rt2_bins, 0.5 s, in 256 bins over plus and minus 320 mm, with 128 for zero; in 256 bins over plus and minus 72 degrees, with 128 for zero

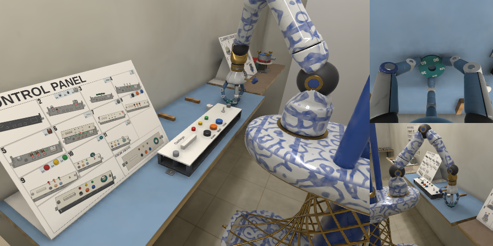R 382 -224 14, 0 0 -100, 50 87 0, 51, tips 0 -33 146, 29 17 146, -29 17 146. Base. Camera 72 783 433, 44 -76 -48, -86 -51 3

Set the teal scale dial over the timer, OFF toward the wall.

0 128 133 152 128 128 124 191 128 128 128 128 128 128 128 128 128 128 128 128
